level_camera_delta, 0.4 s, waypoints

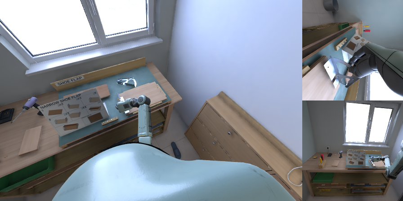R -239 769 518, -40 64 66, -85 0 -52, 0, tips 19 50 147, 31 64 149, 7 64 150, -13 52 68. Base. Head -26 54. Camera 933, 0 80 59, 100 0 0

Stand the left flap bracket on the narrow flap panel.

R500505499503500504501t504532484i496484492m499482489r500500500 B500500500
